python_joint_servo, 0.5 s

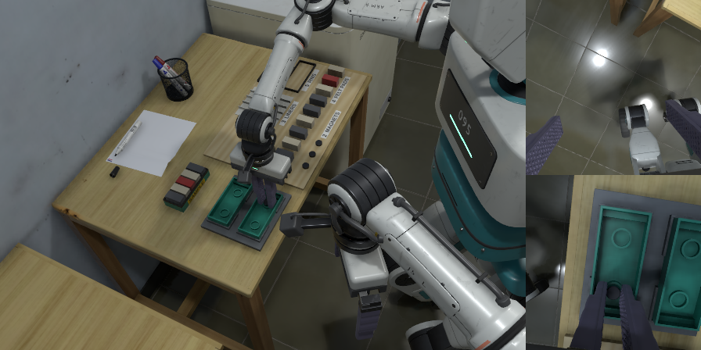R joints 95 32 -113 91 -86 70 1, 493 -166 36, 0 0 -100, 82 -57 0, 17. L joints 127 49 -101 111 118 -98 61, 385 214 299, 0 0 -100, 0 -100 0, 128. Torso joints 306. Base. Camera 493 542 1036, 0 -62 -79, -99 13 -10
right.servo_j([1.657, 0.566, -1.966, 1.581, -1.494, 1.221, 0.025])
right.gripper.move(0.017)
left.servo_j([2.211, 0.863, -1.758, 1.929, 2.063, -1.712, 1.063])
left.gripper.move(0.128)
torso.move(0.306)
base.move(0.000, 0.000, 0.000)

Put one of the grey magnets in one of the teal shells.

right.servo_j([1.648, 0.564, -1.969, 1.577, -1.503, 1.211, 0.026])
right.gripper.move(0.032)
left.servo_j([2.210, 0.862, -1.758, 1.928, 2.063, -1.712, 1.063])
